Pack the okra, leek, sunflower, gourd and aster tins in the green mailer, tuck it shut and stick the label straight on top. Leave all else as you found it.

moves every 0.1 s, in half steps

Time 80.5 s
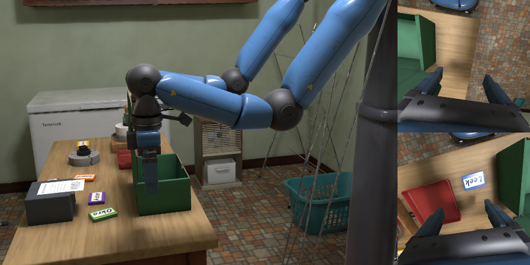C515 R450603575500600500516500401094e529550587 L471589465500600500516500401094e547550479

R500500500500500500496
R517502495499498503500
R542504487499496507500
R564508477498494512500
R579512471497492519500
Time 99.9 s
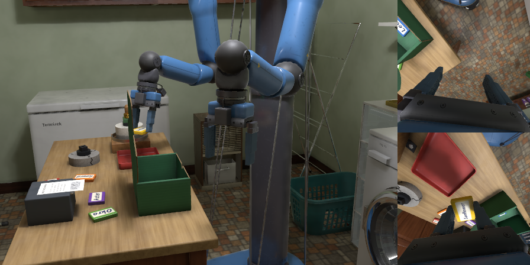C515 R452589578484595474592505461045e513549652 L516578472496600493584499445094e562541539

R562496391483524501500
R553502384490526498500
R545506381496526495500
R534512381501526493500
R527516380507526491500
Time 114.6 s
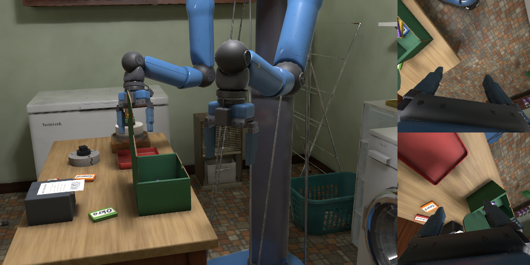C515 R444589570506594467596486477090e501551640 L516578472496600493584499445094e562541539

R392558507521480493500
R386550487516480502500
R387540470509480511500
R394532456504480520500
R413522454500482522500
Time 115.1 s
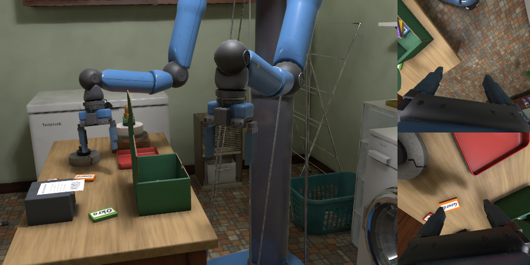C515 R415602566507598480599491494090e476547622 L516578472496600493584499445094e562541539

R436512462499486518500
R464504476
R487500490498498505500
hold
hold
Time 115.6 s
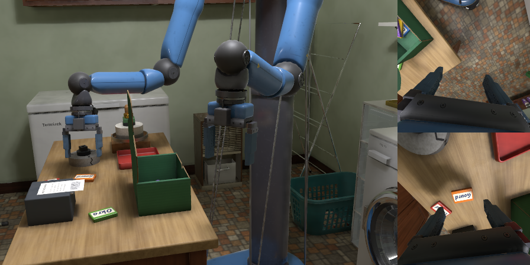C515 R405604560501598479600500501090e471545618 L516578472496600493584499445094e562541539

hold
hold
hold
R498526496
R498554494
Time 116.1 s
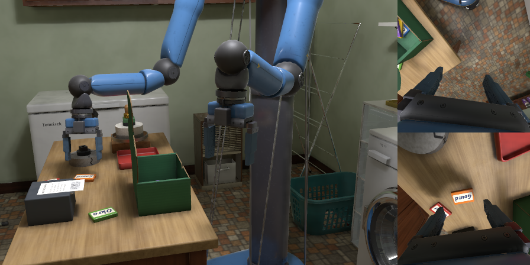C515 R405608559500598479600500501090e470544618 L516578472496600493584499445094e562541539

R499564492
R496560491
R497550493
R500536496
R502518499
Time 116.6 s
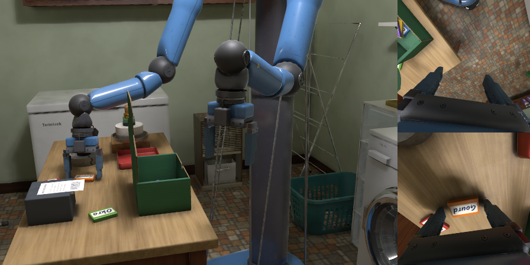C515 R405622557500598479600500501090e467542615 L516578472496600493584499445094e562541539

R501504502500498500500
hold
R500498500500500500469
hold
hold
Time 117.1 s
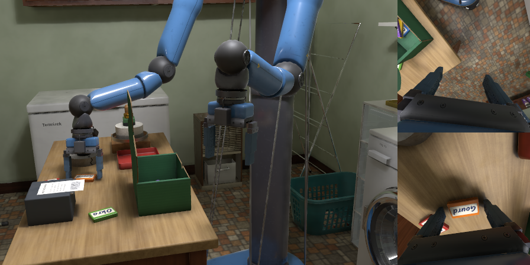C515 R405622558501598479600500501089e467542615 L516578472496600493584499445094e562541539

hold
hold
hold
hold
hold
R505472507
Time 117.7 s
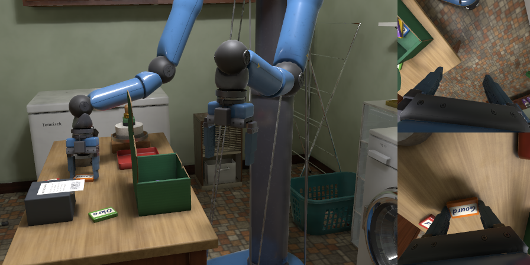C515 R405621558501598479600500502065e467542615 L516578472496600493584499445094e562541539

R515446515499500498490
R542440532494502492500
R573446549489504485500
R595456560488506481500
R605466558488508481500
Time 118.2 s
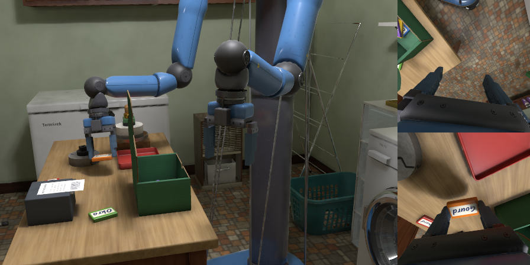C515 R419608568508596473600491499065e482549627 L516578472496600493584499445094e562541539

R610466540491512484500
R611460520495518489500
R607456491501522497500
R603454465506528504500
R593454448510532509500
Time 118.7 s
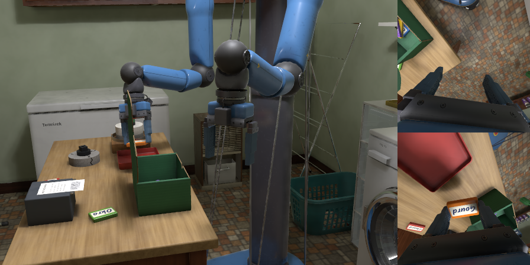C515 R451596568505595470596488477065e503551641 L516578472496600493584499445094e562541539

R585456434511534511500
R575464420511536511500
R563474408510538509500
R547490395509538505500
R532504386506538504500
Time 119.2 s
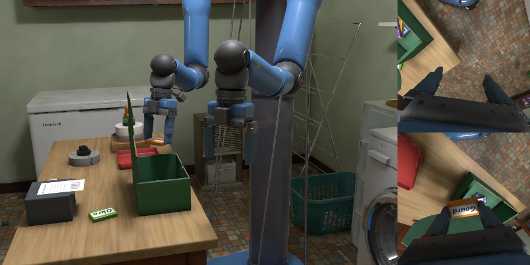C515 R468589544488598481583500444065e497551633 L516578472496600493584499445094e562541539

R517518386504536500500
R504526396502532499500
R497522421499524498500
R494516446497514499500
R497508473497508499500
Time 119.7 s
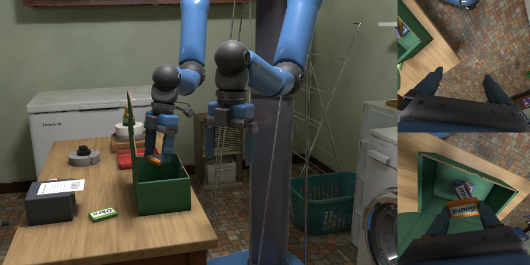C515 R468595522485598486568500427065e493546609 L516578472496600493584499445094e562541539

hold
hold
hold
hold
R499530498
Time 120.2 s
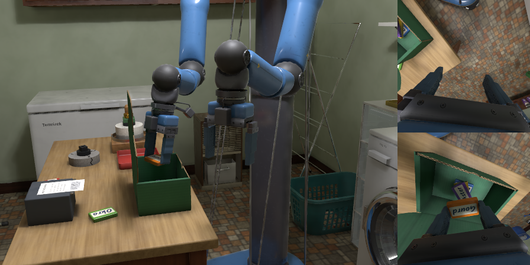C515 R468595522485598486567500426065e493546608 L516578472496600493584499445094e562541539

R500558500
R499564503
R499558503500498500500
R500544500
R502528499500500500515
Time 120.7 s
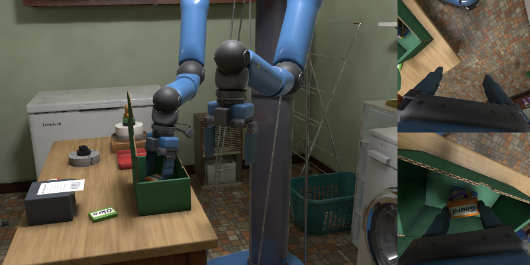C515 R468611522485598486568500426065e493546608 L516578472496600493584499445094e562541539

R500512500
R500502500
hold
hold
hold
hold
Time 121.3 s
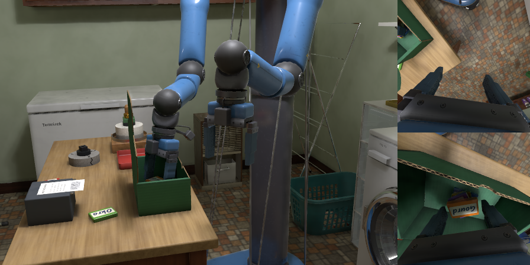C515 R468612522485598486568500426080e493546608 L516578472496600493584499445094e562541539

hold
R501476502 L522500484500500500496
R503450501 L543500469
R506426504 L548498464
R512414512 L540498470
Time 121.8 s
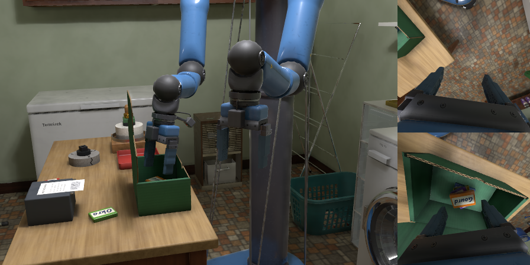C515 R469602522485598486568500426080e493546609 L523578466496600493584499445090e564541537

R523422529 L523500484
R532438545
R530456544
R522472532
R511486517
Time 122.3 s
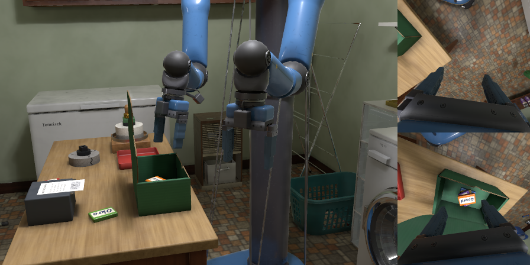C515 R476586532485598486568500426080e496549616 L526578465496600493584499445090e565541536

R504496505
hold
hold
hold
L501498502 B500502498
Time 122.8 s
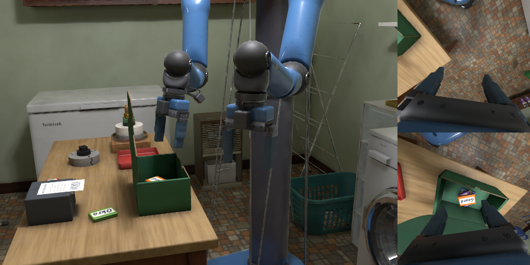C515 R476586532485598486568500426080e496549617 L526578464496600493584499445090e565541536

B500506492
B500512485
B500518479
B500523474
B501528469
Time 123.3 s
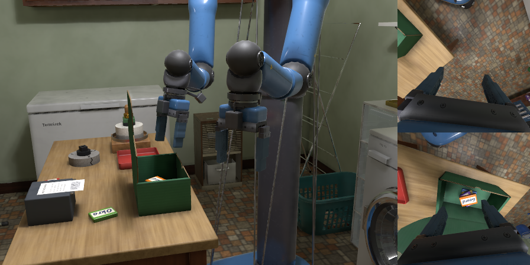C515 R476586533484598487562500421080e502549616 L521578462496600493579499439090e565541531

B501532464
B501536458
B501540453
B502543449
B502547445
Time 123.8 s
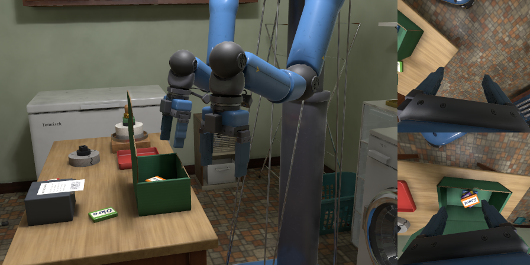C515 R478586533482598490547500412080e517549611 L510578455495600494567499426090e566541517

B502550441
B503553438
B503555436
B503556434
B503558432
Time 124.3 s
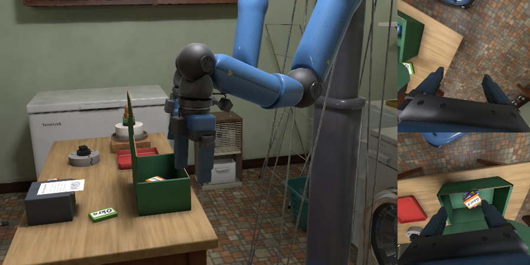C515 R481586533480598495527500404080e537549600 L495578451494600495549499413090e562541497

B504559430
B504560430
B503559430
B503559430
B503558431
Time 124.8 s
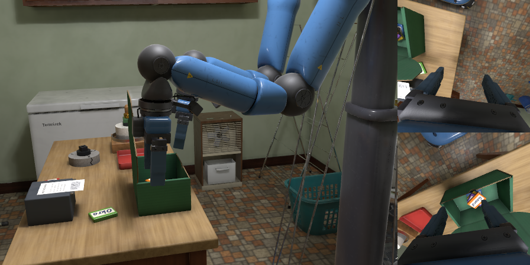C515 R484586533479598501497500400080e556549582 L473578450493600498522499402090e552541476

B503558433
B503556435
B503554437
B502550440
B502548443
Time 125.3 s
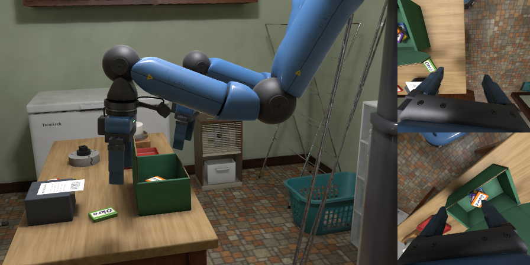C515 R486586532480598506473500404080e568549562 L455578454492600500497499400090e538541460

B502545447
B502541452
B501537456
B501534461
B500529466
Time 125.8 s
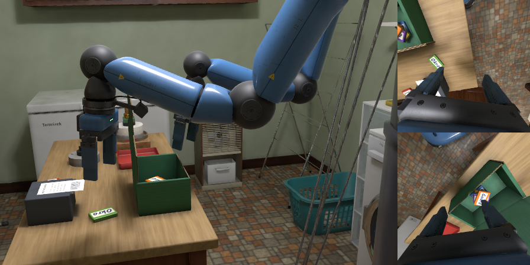C515 R488586531482598509457500410080e574549546 L443578459492600501480499402090e525541451

B500524471
B500520477
B500515483
B500509489
B500504494
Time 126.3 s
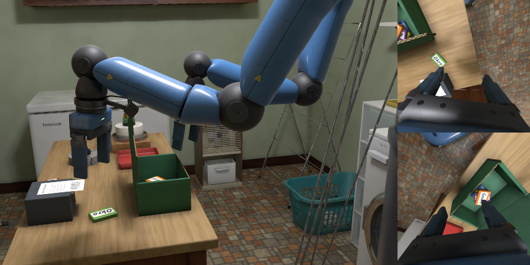C515 R488586530482598510451500413080e575549538 L439578462492600501473499404090e520541447

hold
hold
hold
hold
hold
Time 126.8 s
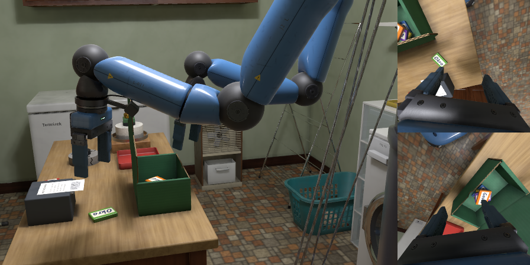C515 R489586531482598510450500413080e575549538 L439578463492600501473499404090e519541448

L497514514500510500500
L496528532501524502500
L493542551503536503500
L492554562503544503500
L491562571503550503500
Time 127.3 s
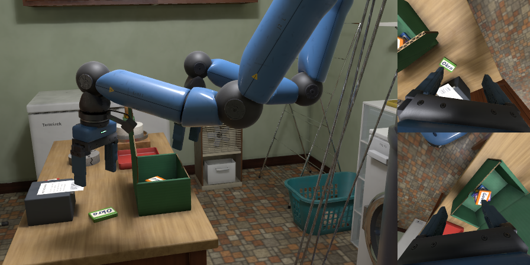C515 R489586531482598510450500413080e575549538 L438589475492600506446500416090e519540450

L490566574503552503500
L490560569504548505500
L491552560504542505500
L493538544502532504500
L495526530501522502500
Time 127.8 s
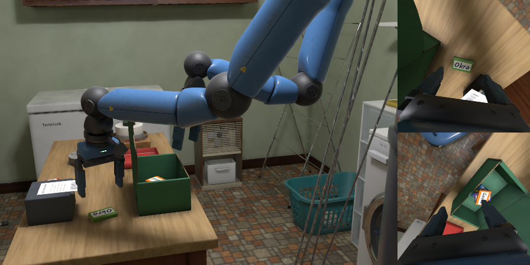C515 R488586531482598510450500413080e575549538 L435603491493599511418500443090e515537456

L498512516503512501500
hold
hold
hold
hold
hold
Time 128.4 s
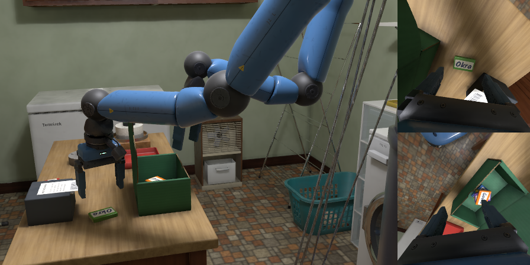C515 R489586531482598510450500413080e575549538 L435604492493599512416500446090e514536457

L499526503
L497554503498500501500
L497564503
L497562503
L497550503
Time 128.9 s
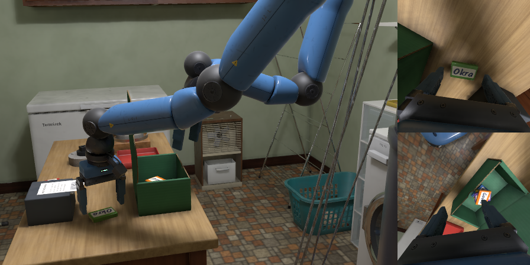C515 R489586531482598510450500413080e575549538 L434616493493599511416500446090e509533459

L499534503
L500516500
L500504500
hold
L502500499500500500468
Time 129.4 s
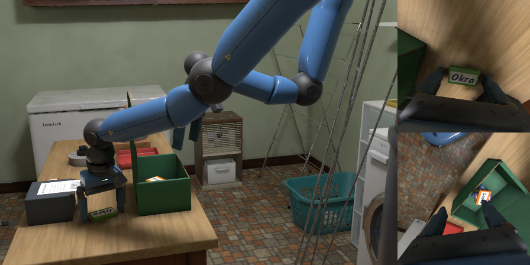C515 R489586531482598510450500413080e575549538 L434622493492599511416500446090e506530461

hold
hold
L500498500
hold
hold
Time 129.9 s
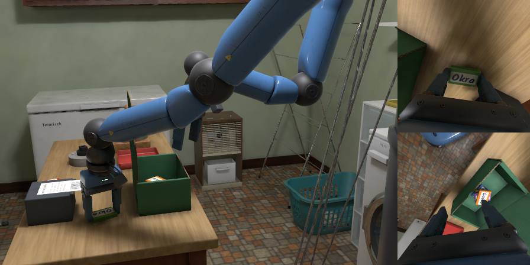C515 R489586531482598510450500413080e575549538 L434622493492599511416500446066e506530460

hold
hold
hold
L500500500500500500490
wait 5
R527498506499500509500 L502472495
R553496512499502518500 L504446483503496501500
R572496517500502526500 L512442451510488504500
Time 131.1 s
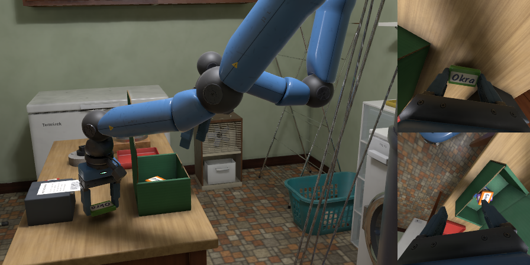C515 R494586532476597510450496414080e584550539 L434617491492599512417500445065e511534458

R584494519499502529500 L518452420517480508500
R576494516499502524500 L521472396512488512500
R555496512500502520500 L520490383503502516500
R529498507500500511500 L525502385495512519500
L533508399492514521500
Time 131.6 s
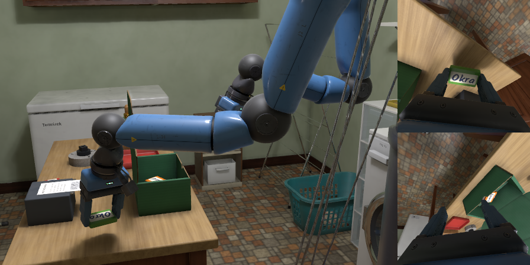C515 R511585536457590510451486414080e612550544 L441610461477596518418491443065e531546443

R498502501500500500500 L542512435491510519500
L546510474492504517500
L533504495497500512500
hold
hold
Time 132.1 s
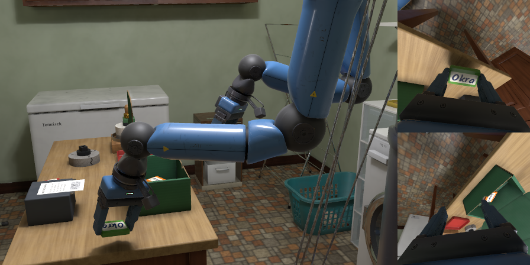C515 R511585536457590510451486414080e613550544 L449612455467593515419480446065e548550441

R498500501
hold
hold
B500498501
B501491508
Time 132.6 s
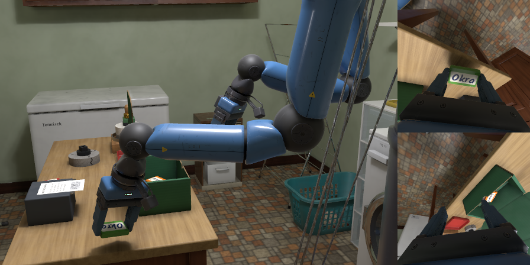C515 R511585536457590510451486414080e613550545 L449612455467593515419480445065e547550441

B502480518
B503469528
B504459536
B505452542
B506447547
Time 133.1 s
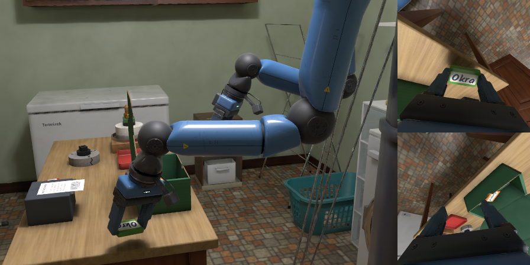C515 R509585545456590504463486408080e609550564 L458612457466593510426480435065e556550453

B506444550
B507444551
B507447549
B506452545
B504459538
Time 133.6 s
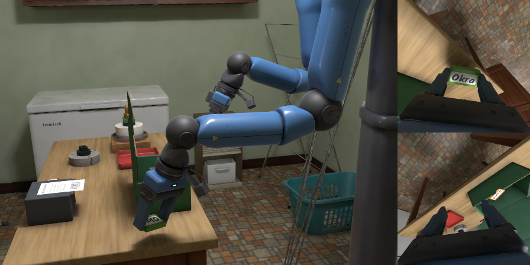C515 R504585557456590496480486403080e599550594 L470612461464593504440480423065e568550476

B503467530
B502477522
B501488512
hold
hold
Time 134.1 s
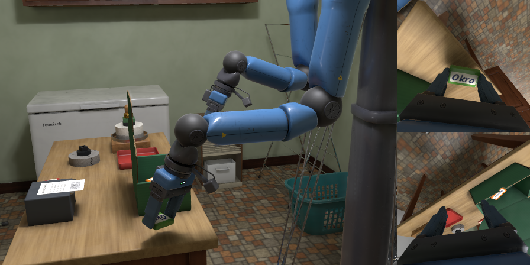C515 R502585560457590493486486402080e594550605 L474612463464593502444480420065e571550484

hold
hold
hold
hold
L516486522501496497500 B500500500
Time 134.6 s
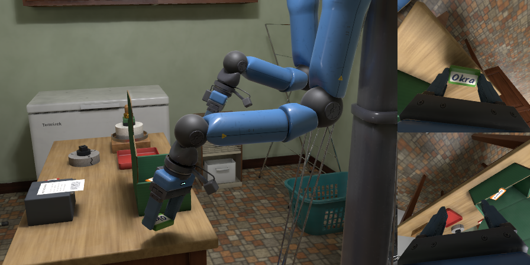C515 R502585560457590493485486402080e594550604 L474611463464593502444480419065e571550484

L531472541505490496500
L547462558507484495500
L557452573508482492500
L562446585509482492500
L561446587509480492500
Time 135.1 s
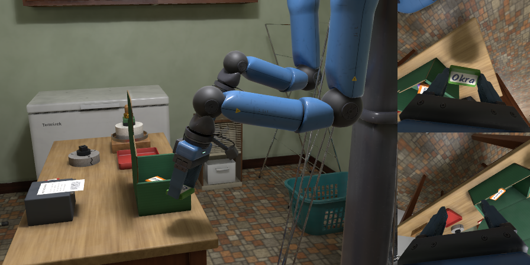C515 R502585559457590493486486402080e594550604 L488599481469595503457489410065e584551488

L551448594509474490500
L538452599508470488500
L514462605510464487500
L487474608510458487500
L453492594507456486500
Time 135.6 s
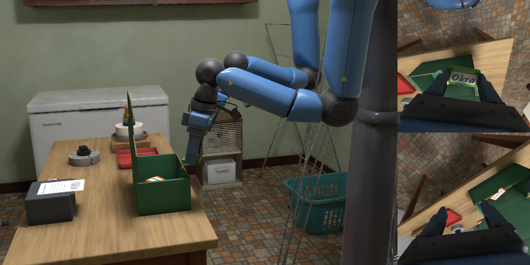C515 R502585559457590494485486402080e594550604 L493589509479598501489498401065e582551488

L424508578504458490500
L408520561503462492500
L410526545502468495500
L427520529500476496500
L451514517501484497500
